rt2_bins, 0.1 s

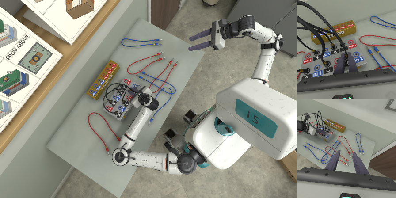R 463 -206 318, 55 45 -70, 64 -77 0, 50. L 547 183 94, 69 6 -72, 9 -100 0, 13. Base. Camera 255 284 1085, 17 -15 -97, -66 -75 0

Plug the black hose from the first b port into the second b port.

0 128 128 128 128 128 128 156 128 128 128 128 128 128 255 128 128 128
